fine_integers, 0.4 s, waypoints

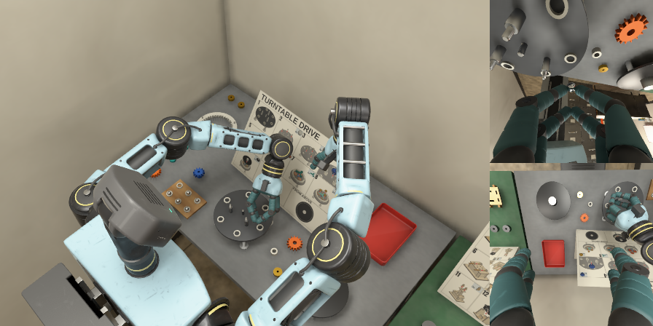R 554 -119 379, 0 0 -100, 0 100 0, 112, tips 19 -66 131, 19 66 131, -19 66 131, -19 -66 131. L 433 45 136, -64 -23 -73, 34 -94 0, 10, tips 18 13 131, 19 -13 131, -19 -7 131, -19 6 131. Base. Camera -69 -455 1310, 42 45 -79, 70 -71 -4
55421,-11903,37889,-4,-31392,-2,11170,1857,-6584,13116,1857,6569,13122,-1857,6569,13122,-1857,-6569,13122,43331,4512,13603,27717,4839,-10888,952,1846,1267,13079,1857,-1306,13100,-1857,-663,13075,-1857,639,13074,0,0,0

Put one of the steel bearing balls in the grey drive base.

55441,-11893,37884,-2,-31392,4,11170,1857,-6583,13117,1857,6567,13123,-1857,6567,13123,-1857,-6567,13123,43242,4581,12518,27714,4843,-10905,0,1838,1005,13014,1857,-893,12974,-1857,-355,12911,-1857,333,12911,1,-3,2
